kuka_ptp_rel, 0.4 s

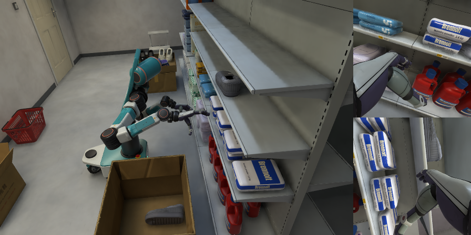R joints 131 116 -87 135 49 -36 2, 538 -475 782, 66 -49 -57, 75 48 45, 93, tips 15 -29 110, 21 122 106, 4 124 110, -12 125 107, -30 118 84. L joints 13 4 -28 144 -15 -66 72, 516 9 540, 44 -66 -60, -86 -51 -6, 93, tips 15 10 122, 21 -103 119, 4 -105 123, -13 -106 119, -28 -102 98. Torso joints 12. Camera 384 -1525 1559, 2 83 -56, 100 -6 -6

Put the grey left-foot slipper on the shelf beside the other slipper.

R: PTP_REL {A1 -19.79, A2 9.55, A3 -1.19, A4 -2.55, A5 8.99, A6 16.52, A7 -28.25}
L: PTP_REL {A1 0.15, A2 -0.07, A3 -0.04, A4 0.33, A5 -0.05, A6 -0.34, A7 -0.12}
SET_torso({t1 -1.9})
